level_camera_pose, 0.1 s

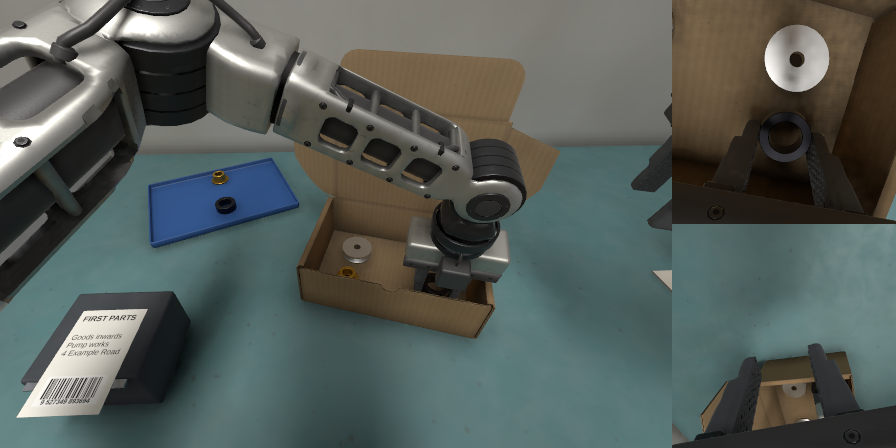R 315 184 242, 5 99 17, -24 17 -95, 41. L 146 371 276, 4 99 16, 97 0 -24, 39. Base. Head 12 42. Camera 407, 0 67 74, 100 0 0
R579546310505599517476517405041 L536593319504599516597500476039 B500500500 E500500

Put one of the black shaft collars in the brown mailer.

L536597319504598517597500476000
